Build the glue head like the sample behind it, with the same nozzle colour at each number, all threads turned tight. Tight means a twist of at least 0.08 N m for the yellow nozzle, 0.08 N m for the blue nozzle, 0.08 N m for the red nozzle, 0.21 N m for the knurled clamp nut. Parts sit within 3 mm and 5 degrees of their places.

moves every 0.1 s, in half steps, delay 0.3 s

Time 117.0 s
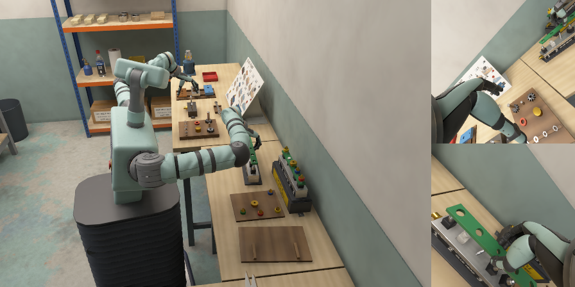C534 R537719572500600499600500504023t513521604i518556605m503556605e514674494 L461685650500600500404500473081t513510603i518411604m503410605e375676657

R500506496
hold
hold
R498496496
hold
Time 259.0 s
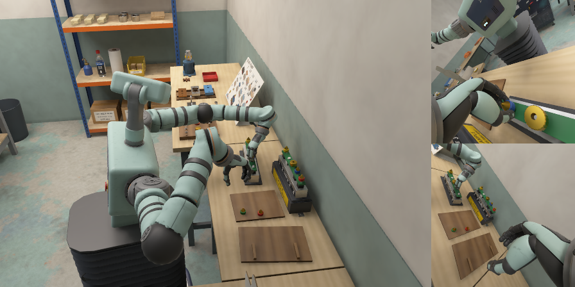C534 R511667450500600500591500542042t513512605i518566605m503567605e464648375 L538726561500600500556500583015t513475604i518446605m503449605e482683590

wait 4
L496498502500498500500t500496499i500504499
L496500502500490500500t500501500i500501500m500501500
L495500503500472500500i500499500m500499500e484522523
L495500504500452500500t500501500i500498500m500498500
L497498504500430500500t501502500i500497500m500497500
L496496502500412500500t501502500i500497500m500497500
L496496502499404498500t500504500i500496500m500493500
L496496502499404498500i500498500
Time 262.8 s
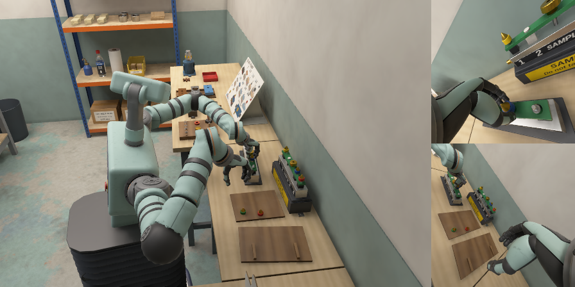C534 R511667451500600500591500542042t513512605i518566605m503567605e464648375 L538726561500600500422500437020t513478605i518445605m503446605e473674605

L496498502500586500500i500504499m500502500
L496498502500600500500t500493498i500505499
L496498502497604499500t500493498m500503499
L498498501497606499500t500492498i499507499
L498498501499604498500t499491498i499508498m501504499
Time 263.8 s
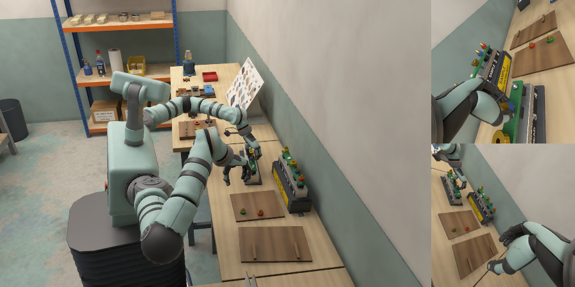C534 R511667451500600500591500542042t513512605i518566605m503567605e464648375 L537726561500600501431499572016t513475604i518446605m504447605e459683617

L497496499500604500500
L497496499499604498500
L497496499500598500500
L497496499500562500500
hold
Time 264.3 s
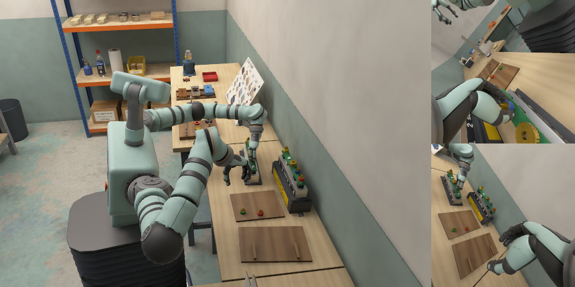C534 R511667451500600500591500542042t513512605i518566605m503567605e464648375 L537726561500600500522500598016t513475604i518446605m503447605e473687603

L497496499
hold
hold
L497496499502498499500t499492498i500505499m500503499
L497496499500492500500t500497499i500502499m500501499
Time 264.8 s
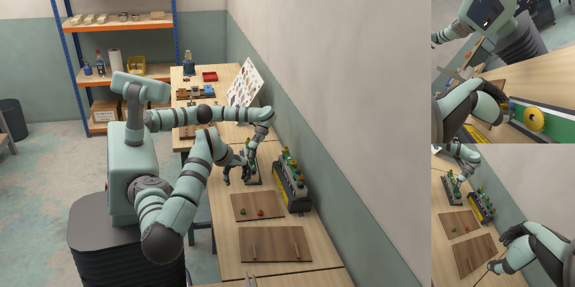C534 R511667451500600500591500542042t513512605i518566605m503567605e464648375 L538726561500600499556501583016t513475604i518446605m503447605e482684591

L497496499500474500500t500501500i500499500m500499500
L497498499500452500500t500501500m500499500
L496498500500430500500t500502500i500498500m500498500
L496498502500412500500t500502500i500497500m500497500
L496496502500406500500t500504500i500495500m500495500e440506570
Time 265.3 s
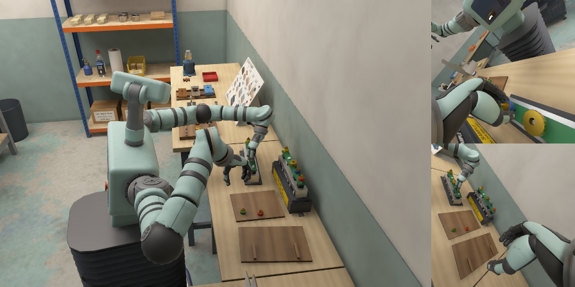C534 R511667451500600500591500542042t513512605i518566605m503567605e464648375 L538726561500600500543500590018t513477605i518445605m503446605e480685593

L496496502497406499500i500497500m500495500
L496498502497404499500i500498500
L496498502499404498500
L497498499499406498500
L497496499498406501500
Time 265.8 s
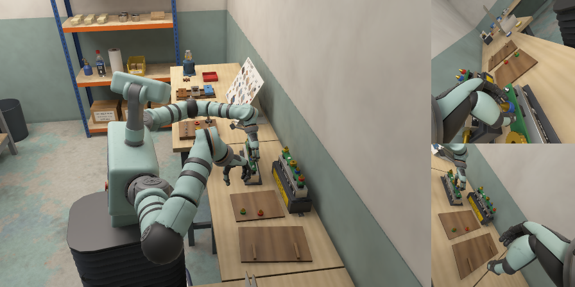C534 R511667451500600500591500542042t513512605i518566605m503567605e464648375 L538726561500600501462499592027t513481605i518441605m503441605e466687611

L497496499498406501500
L498496501500406500500
L500496500499404498500
L500496500501404497500
L498496501502412499500
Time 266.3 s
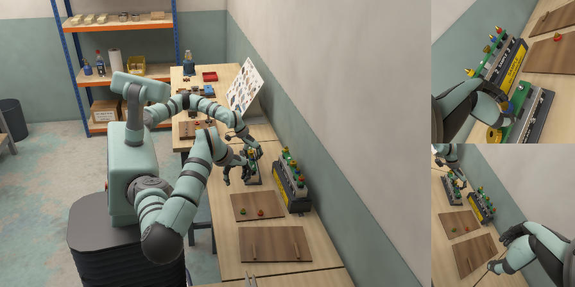C534 R511667451500600500591500542042t513512605i518566605m503567605e464648375 L537726561499600500404499527029t513481605i518440605m503440605e459679617

L498496501502424499500
L498496501500442500500
L498496501500458500500
L498496501501474502500
L498498501501486502500
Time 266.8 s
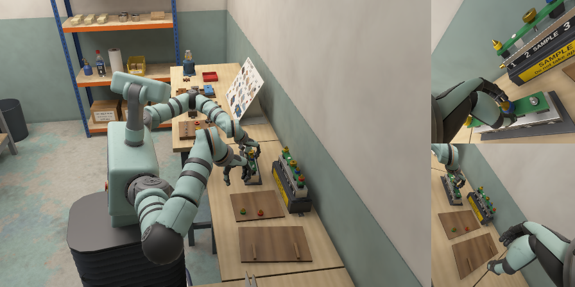C534 R511667451500600500591500542042t513512605i518566605m503567605e464648375 L537726561501600500413501450029t513481605i518440605m503440605e469675609

L497498499500494500500
L497498499500498500500
hold
hold
Lt500494500i500505500m500504500
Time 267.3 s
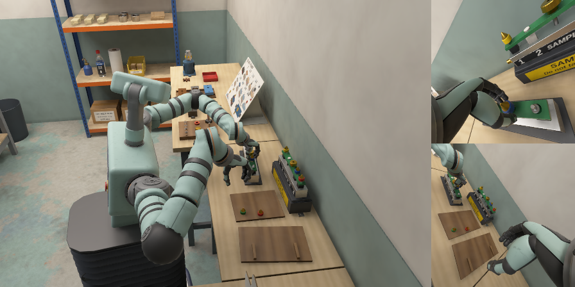C534 R511667451500600500591500542042t513512605i518566605m503567605e464648375 L537726561500600500423500436029t513481605i518440605m503440605e473672605

hold
L496496502500502500500t500494500i500505500m500504500
Lt499496500i500504500m500504500
L498498501500502500500t499499500i500501500m500500501
L498498501500506500500t500495499i499504499m500500499
L496496502500512500500t501490497i499506498m500501499
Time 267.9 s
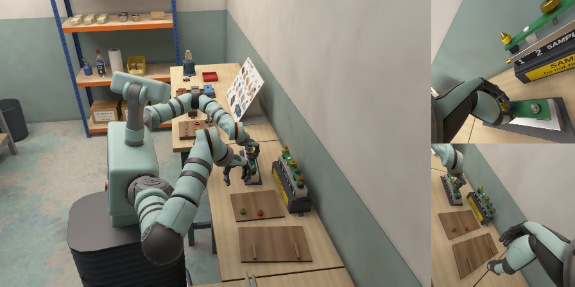C534 R511667451500600500591500542042t513512605i518566605m503567605e464648375 L537726561500600500423500436019t513476605i518444606m503444605e473672605

L496496502500524500500t501488496i499508498m500503499
L498498501500556500500i500508497
L498498501498586501500t501489496i500510497m500503499
L496498502497600499500
L498498501499604498500t501489497
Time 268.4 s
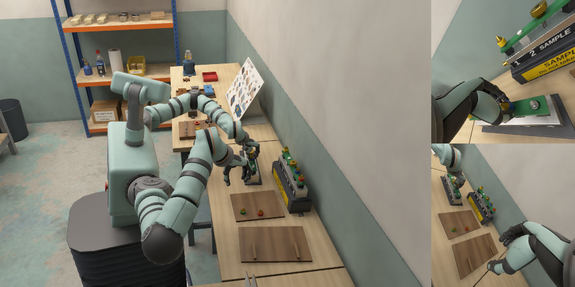C534 R511667450500600500591500542042t513512605i518566605m503567605e464648375 L537726561499600500414500450016t513474604i517445605m503446604e471674607

L498498501499604498500
L498496501497604499500
L500496500500604500500
L500496500500602500500
L498496501497602499500
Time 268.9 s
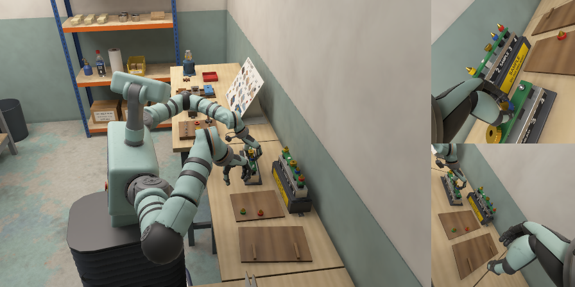C534 R511667451500600500591500542042t513512605i518566605m503567605e464648375 L537726561500600501409499541015t513474604i518445605m503447604e460680617

L497496499497604499500
L499496498500604500500
L496496497502604499500
L496496497502604499500
L496496497502598499500
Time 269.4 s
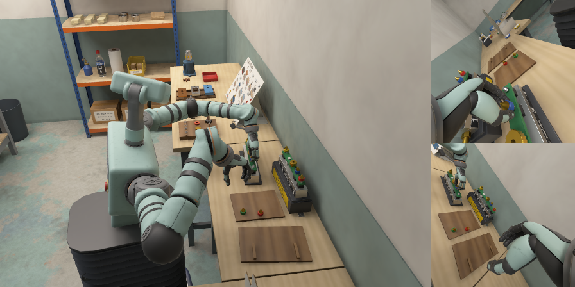C534 R511667451500600500591500542042t513512605i518566605m503567605e464648375 L538726561500600499483501599015t513474604i518445605m503447604e466687611

L496496497502562499500
hold
L496496500503504501500
Lt502488496m500500501
hold
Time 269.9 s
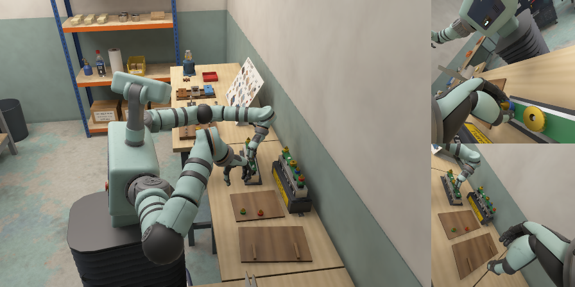C534 R511667451500600500591500542042t513512605i518566605m503567605e464648375 L538726561500600499555501583015t513475604i518446605m503448604e481684591

Lt501491497i500506498
L496496500502498499500t500497499i500502499m500500499
L496496500502490499500t499500500i500499500
L496496500500472500500t500501500i500499500m500499499
L496496502500452500500t500502500i500498500m500498500e474524539
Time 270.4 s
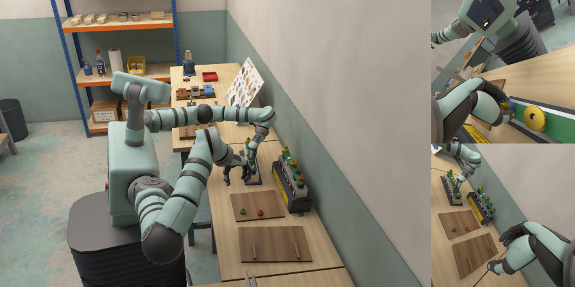C534 R511667451500600500591500542042t513512605i518566605m503567605e464648375 L538726561500600500556500583016t513475604i518446605m503448605e482684590

L496498502500430500500t500502500i500497500m500497500
L496498502500414500500t501503500i500496500m500496500
L496496502499406498500t501503500
L496496502499404498500m500497501
L496498502497404499500m500498501
